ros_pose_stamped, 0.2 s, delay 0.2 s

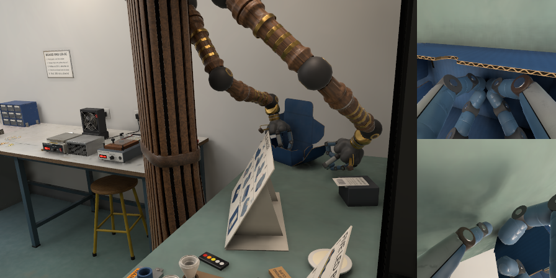R 560 -294 35, -7 64 -76, -13 75 65, 15, tips 0 0 179, 34 0 132, 0 35 132, -99 0 179. L 499 14 23, 6 -33 -94, -82 53 -24, 8, tips 0 13 178, 15 0 178, 0 -15 179, -13 1 178. Base. Camera -517 -1513 629, 35 90 -27, 92 -38 -5
right_pose: {position: {x: 0.5597, y: -0.2940, z: 0.0347}, orientation: {x: 0.074, y: -0.936, z: -0.345, w: 0.008}}
right_gripper: {position: 0.0152}
right_thumb: {thumb_x: 0.0000, thumb_y: -0.0002, thumb_z: 0.1785}
right_index: {index_x: 0.0344, index_y: -0.0004, index_z: 0.1319}
right_middle: {middle_x: -0.0003, middle_y: 0.0346, middle_z: 0.1318}
right_ring: {ring_x: -0.0994, ring_y: -0.0001, ring_z: 0.1791}
left_pose: {position: {x: 0.4988, y: 0.0139, z: 0.0235}, orientation: {x: 0.458, y: -0.872, z: 0.163, w: 0.050}}
left_gripper: {position: 0.0080}
left_thumb: {thumb_x: 0.0000, thumb_y: 0.0128, thumb_z: 0.1778}
left_index: {index_x: 0.0150, index_y: 0.0001, index_z: 0.1784}
left_middle: {middle_x: 0.0002, middle_y: -0.0148, middle_z: 0.1792}
left_ring: {ring_x: -0.0127, ring_y: 0.0013, ring_z: 0.1781}
base: {forward: 0.0000, left: 0.0000, turn_left: 0.000}

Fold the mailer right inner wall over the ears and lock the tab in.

right_pose: {position: {x: 0.5512, y: -0.2505, z: 0.0195}, orientation: {x: 0.092, y: -0.926, z: -0.364, w: 0.028}}
right_gripper: {position: 0.0153}
right_thumb: {thumb_x: 0.0000, thumb_y: 0.0005, thumb_z: 0.1786}
right_index: {index_x: 0.0345, index_y: -0.0004, index_z: 0.1318}
right_middle: {middle_x: -0.0003, middle_y: 0.0347, middle_z: 0.1318}
right_ring: {ring_x: -0.0992, ring_y: -0.0001, ring_z: 0.1790}
left_pose: {position: {x: 0.4981, y: 0.0132, z: 0.0128}, orientation: {x: 0.458, y: -0.872, z: 0.166, w: 0.051}}
left_gripper: {position: 0.0246}
left_thumb: {thumb_x: 0.0000, thumb_y: 0.0289, thumb_z: 0.1852}
left_index: {index_x: 0.0151, index_y: 0.0003, index_z: 0.1784}
left_middle: {middle_x: 0.0001, middle_y: -0.0147, middle_z: 0.1792}
left_ring: {ring_x: -0.0218, ring_y: 0.0063, ring_z: 0.1824}
